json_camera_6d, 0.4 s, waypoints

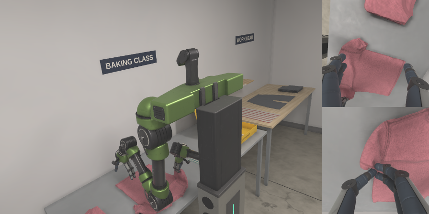R 127 460 1570, -7 90 42, -58 31 -76, 0, tips 0 -5 146, 12 7 147, -12 5 147. L -229 414 1343, 7 95 30, -82 -12 56, 126, tips 0 75 146, 12 -74 146, -12 -74 146. Base. Camera 1040, -10 -94 -32
{"right": {"position": [0.127, 0.460, 1.570], "rotation": [0.814, 0.296, -0.499, -0.576, 0.309, -0.757], "gripper": 0.000, "thumb": [0.000, -0.005, 0.146], "index": [0.012, 0.007, 0.147], "middle": [-0.012, 0.005, 0.147]}, "left": {"position": [-0.229, 0.414, 1.343], "rotation": [-0.573, 0.280, -0.770, -0.817, -0.118, 0.565], "gripper": 0.126, "thumb": [0.000, 0.075, 0.146], "index": [0.012, -0.074, 0.146], "middle": [-0.012, -0.074, 0.146]}, "base": [0.000, 0.000, 0.000]}

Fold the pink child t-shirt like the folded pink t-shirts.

{"right": {"position": [0.084, 0.459, 1.525], "rotation": [0.829, 0.362, -0.428, -0.532, 0.271, -0.802], "gripper": 0.000, "thumb": [0.000, 0.020, 0.131], "index": [0.012, -0.013, 0.137], "middle": [-0.012, -0.013, 0.138]}, "left": {"position": [-0.234, 0.416, 1.339], "rotation": [-0.561, 0.281, -0.779, -0.825, -0.112, 0.554], "gripper": 0.126, "thumb": [0.000, 0.075, 0.146], "index": [0.012, -0.074, 0.146], "middle": [-0.012, -0.074, 0.146]}, "base": [0.000, 0.000, 0.000]}
